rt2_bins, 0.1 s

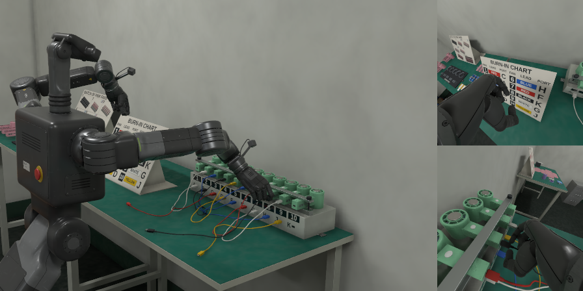R 659 -205 99, 40 1 -92, 1 -100 -1, 7, tips 15 31 107, 18 61 109, 7 45 63, -10 43 56, -22 42 51. L 473 427 321, 14 -26 -96, -65 -75 10, 13, tips 17 -27 107, 17 -67 108, 7 -43 74, -10 -40 66, -22 -40 59. Base. Camera -663 -1568 776, 61 75 -25, 78 -63 1

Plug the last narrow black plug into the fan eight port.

0 127 128 128 128 128 128 221 128 130 128 128 127 129 128 128 131 128 128 128 128 127 129 128 128 128 128 128 128 219 128 128 128 128 128 128 128 128 128 128 128 128 128 128 128 128 128 128
